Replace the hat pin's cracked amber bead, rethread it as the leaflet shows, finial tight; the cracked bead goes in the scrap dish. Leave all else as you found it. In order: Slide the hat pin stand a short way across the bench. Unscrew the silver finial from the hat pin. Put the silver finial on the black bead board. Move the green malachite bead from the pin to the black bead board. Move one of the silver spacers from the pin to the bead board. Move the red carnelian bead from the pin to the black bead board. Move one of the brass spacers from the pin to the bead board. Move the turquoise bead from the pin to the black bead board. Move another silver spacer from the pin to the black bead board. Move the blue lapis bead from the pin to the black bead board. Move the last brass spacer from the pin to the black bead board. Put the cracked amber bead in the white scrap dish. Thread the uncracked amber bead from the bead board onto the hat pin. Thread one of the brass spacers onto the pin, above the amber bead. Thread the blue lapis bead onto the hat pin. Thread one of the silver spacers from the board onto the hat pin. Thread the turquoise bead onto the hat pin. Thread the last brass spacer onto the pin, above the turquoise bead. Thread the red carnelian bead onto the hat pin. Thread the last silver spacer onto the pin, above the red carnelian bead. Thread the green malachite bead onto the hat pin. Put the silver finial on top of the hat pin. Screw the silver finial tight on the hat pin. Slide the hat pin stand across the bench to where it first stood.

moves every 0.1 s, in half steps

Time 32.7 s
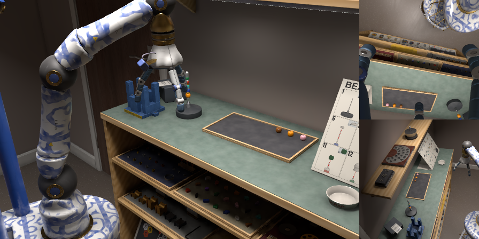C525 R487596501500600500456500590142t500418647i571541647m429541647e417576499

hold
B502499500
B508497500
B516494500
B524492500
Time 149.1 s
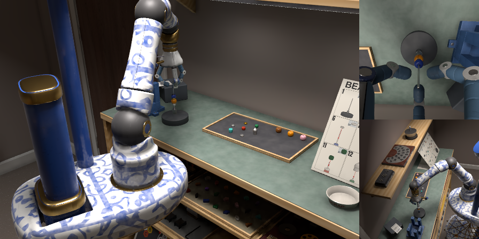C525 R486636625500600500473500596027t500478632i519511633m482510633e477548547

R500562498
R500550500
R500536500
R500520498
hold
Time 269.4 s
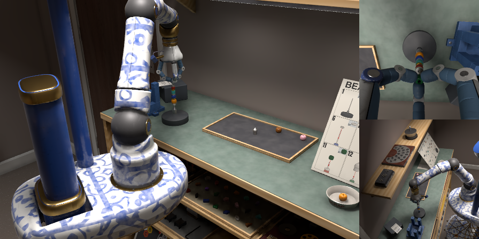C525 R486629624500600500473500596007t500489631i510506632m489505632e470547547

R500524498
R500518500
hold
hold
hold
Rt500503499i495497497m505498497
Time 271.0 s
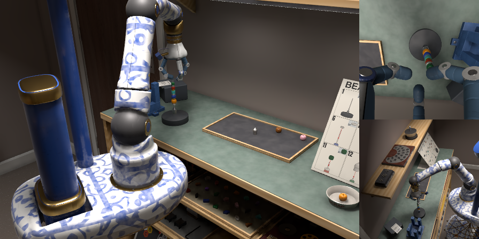C525 R492625621500600500466500594026t500479632i518510632m482510632e472545544

R586520452500476500500
R588530450500478500500
R588534450500478500500
R588536452498478500500
R588536452498478500500
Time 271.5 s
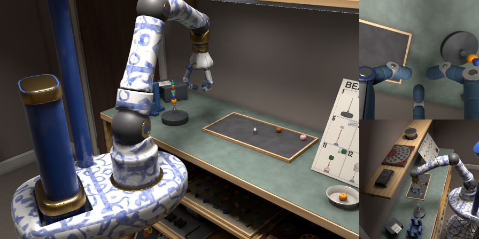C525 R516634608499600500446500584026t500479632i518511632m482510632e480545539

R588538450500478498500
R586536450500478498500
R586536450500478500500
R586536452500478500500
R586536452500478498500
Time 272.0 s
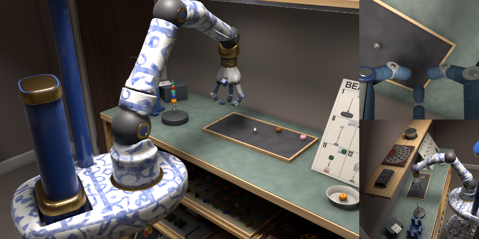C525 R540644594499600500429499571026t500479632i518511632m482510632e492549538

R586538452500478498500
R582544454500478498500e546526501
R573548461500478498500
R546546475500478498500
R523538486500480498500
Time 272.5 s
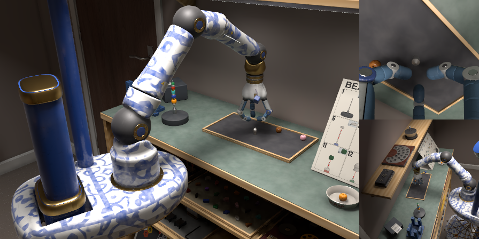C525 R561656583499600500416500554026t500479632i518511632m482510632e505556537

R506522494500488498500
hold
hold
R500498500500500500500
hold
R500502500
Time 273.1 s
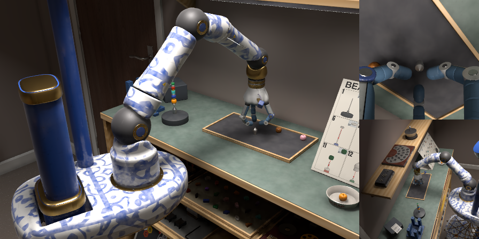C525 R562659582500600500413500549026t500479632i518511632m482510632e506557537

R498518498
R498534498
R500538498
R500534498
R498522500
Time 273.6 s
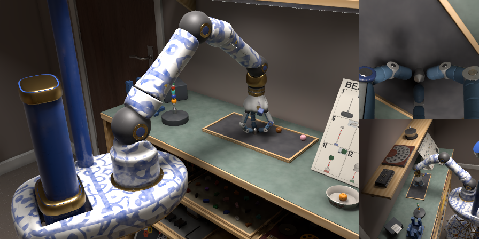C525 R561667582500600500413500549026t500479632i518511632m482510632e509560539

R500506500
hold
hold
Rt500503500i498499500m502499500
Rt500505500i496498500m504498500
Rt500505500m504498500
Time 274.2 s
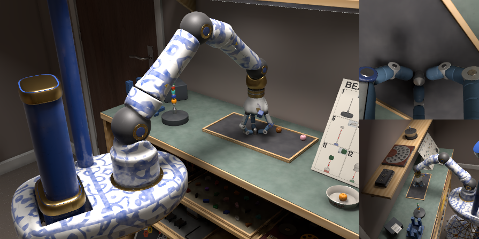C525 R561668582500600500413500549022t500481632i517510632m483509632e509560539

Rt500504500i496498500m504498500
Rt500503500i496498500m504498500
Rt500503500i496497500m504498500
Rt500499500i499499500m501500500
Rt500501498i497498497m503498497
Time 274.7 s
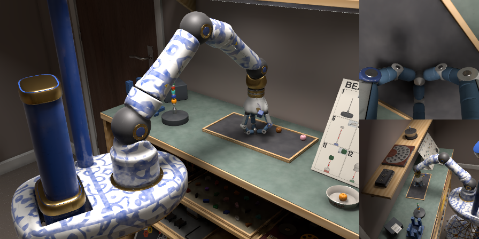C525 R561668582500600500413500549015t500485633i514508633m487507633e509560539

Rt500503497i494497495m506497495
Rt500504497
hold
Ri495497497m505498497
Rt500502499i497498498m503499498
hold
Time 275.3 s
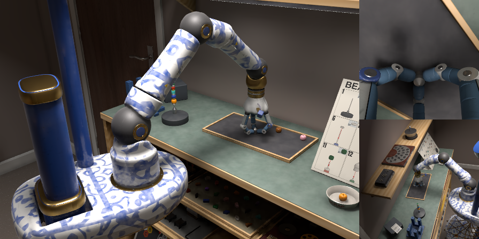C525 R561668582500600500413500549014t500485631i513508632m487507632e509560539

hold
R500482500
R498460502
R488438505500494500500
R475424514500488500500
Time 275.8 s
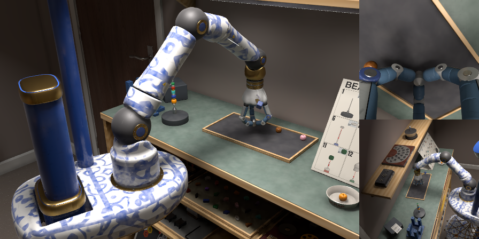C525 R560658583500600500411500546014t500485631i513508632m487507632e506557537

R454430525500478502500
R435444535500468502500t500503499i496497497m504498498
R427454543500466500500i495497497m505497498
R423456545500466500500m505497497
R421458544500464502500t500503498
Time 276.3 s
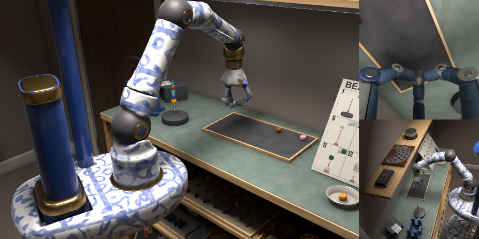C525 R541643594501600500402501518014t500485632i513507632m487506632e495549535

R423458543500464502500
R423458543500464502500
R423460543500466502500m504498498
R425460543500466500500t500502499i496498498m503499499
R425458545500464500500i497498498
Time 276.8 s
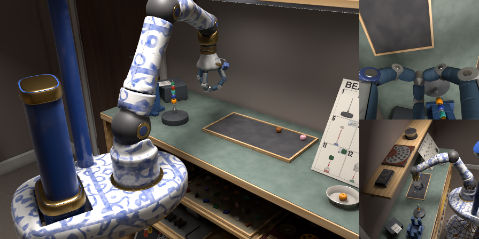C525 R519631606501600500401501484014t500485632i513508632m487507632e486545535

R423458545500466502500e473496512
R423460543500466502500
R421462544500464502500m503498498
R421466544500464500500
R421480544500466500500
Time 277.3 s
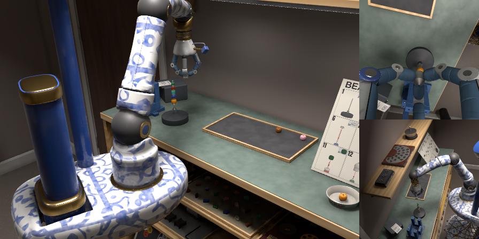C525 R497621618501600500412501452014t500485632i513507632m487507632e480544539

R425492543500466502500
R441500534500464502500
R462504521500468500500
R481502511502480500500i496497497m504498497
R494500502i497498498m503498498
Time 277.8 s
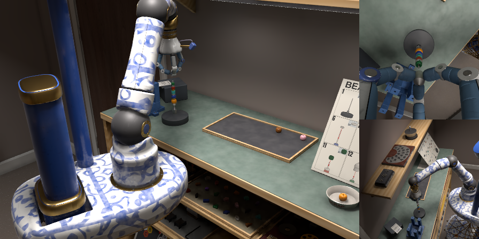C525 R485621624500600500428500431014t500485632i513507632m487507632e478547544

hold
hold
hold
R502502500
R504506500
R504508500
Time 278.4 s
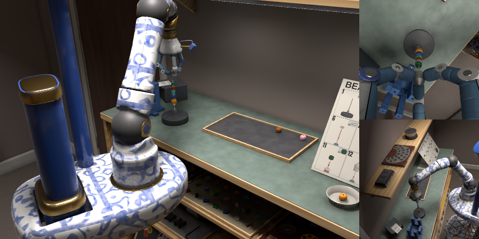C525 R486622624500600500428500431014t500485632i513507632m487506632e479547544

R502510500
R500510500
R500510500
R500510498
R500510498
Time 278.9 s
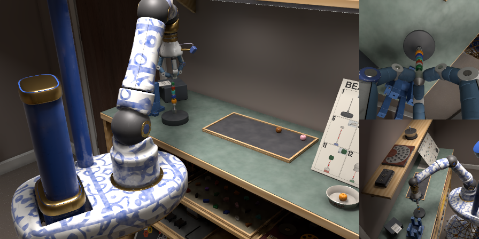C525 R486625624500600500428500431014t500485632i513507632m487506632e479547544

R500508500
R500506500
R500504500
R500502500
R500504500
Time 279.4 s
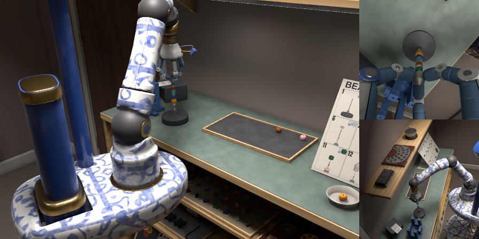C525 R486626624500600500428500431014t500485632i513507632m487506632e479547545

R500500500
hold
hold
hold
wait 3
R500498500
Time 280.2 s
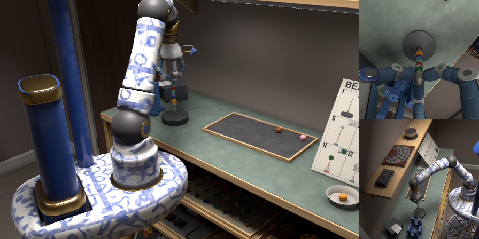C525 R486626624500600500428500431014t500485632i513507632m487506632e479547545

R500496500
hold
R502498500
R502500500
R500504500
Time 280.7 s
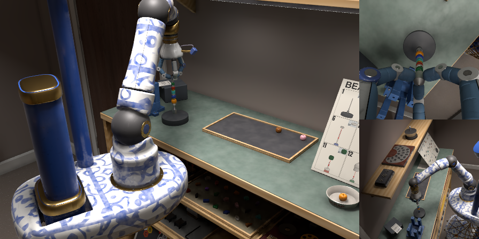C525 R486626625500600500428500431014t500485632i513507632m487506632e479547545

R500506500
R500504500
R500506500
R500500500t500503498i496497498m504498498
R500498500
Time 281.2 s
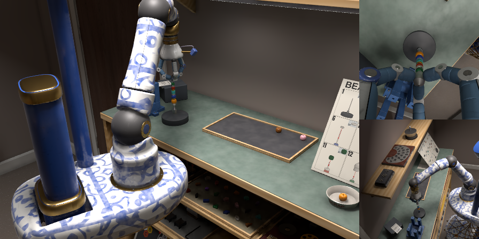C525 R486627625500600500428500431014t500485632i513507632m487506632e479547545

hold
hold
hold
hold
hold
R500496500
